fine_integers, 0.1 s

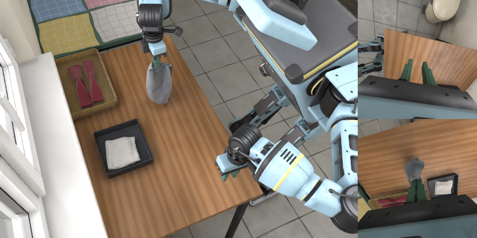R 492 -187 252, -1 5 -100, 1 100 5, 2. L 422 265 153, 10 -1 -100, 100 0 10, 25. Base. Camera 751 629 1148, -22 -52 -83, -92 39 0
49160,-18739,25200,-88,-31316,-736,213,42184,26460,15257,21726,21666,974,2475,0,0,0

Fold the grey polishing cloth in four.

49148,-16953,23955,-74,-31283,-2502,0,42212,26446,15253,21728,21667,973,2475,0,0,0
